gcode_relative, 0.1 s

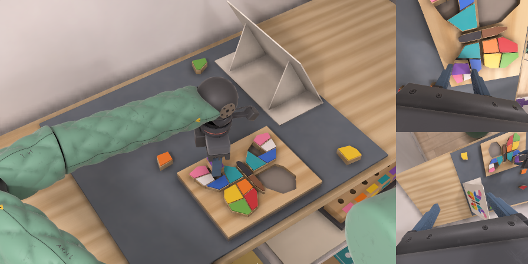R 666 -391 430, 0 0 -100, 0 100 0, 110. L 631 -17 72, 0 0 -100, -94 34 0, 44. Camera -70 392 1092, 59 -31 -75, -46 -89 0

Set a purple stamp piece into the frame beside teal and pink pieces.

T1 G91 G1 X0.0 Y0.1 Z0.0
T2 G91 G1 X0.0 Y-0.2 Z-1.5 A0.1 B0.1 C0.2 S40.4
